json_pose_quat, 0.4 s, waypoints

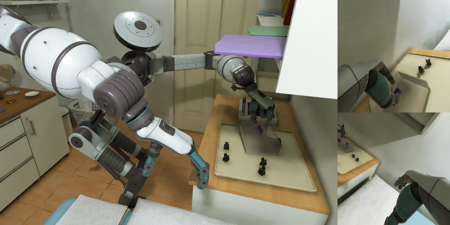R 472 -684 290, 0 0 -100, 100 0 0, 119, tips 21 -14 152, 30 130 154, 6 130 155. L 799 -71 137, 7 -5 -100, -87 48 -8, 17, tips 21 -32 153, 23 -84 155, 9 -54 93. Base. Camera 551 -1133 701, -18 87 -45, 98 20 0
{"right": {"position": [0.472, -0.684, 0.290], "rotation": [0.001, 0.708, 0.707, -0.001], "gripper": 0.119, "thumb": [0.021, -0.014, 0.152], "index": [0.030, 0.130, 0.154], "middle": [0.006, 0.130, 0.155]}, "left": {"position": [0.799, -0.071, 0.137], "rotation": [0.017, -0.506, 0.861, -0.038], "gripper": 0.017, "thumb": [0.021, -0.032, 0.153], "index": [0.023, -0.084, 0.155], "middle": [0.009, -0.054, 0.093]}, "base": [0.000, 0.000, 0.000]}

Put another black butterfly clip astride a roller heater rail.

{"right": {"position": [0.472, -0.685, 0.290], "rotation": [0.001, 0.708, 0.707, 0.000]}, "left": {"position": [0.810, -0.228, 0.118], "rotation": [0.000, -0.430, 0.903, -0.002], "thumb": [0.022, -0.031, 0.153], "index": [0.022, -0.084, 0.155], "middle": [0.009, -0.054, 0.092]}}
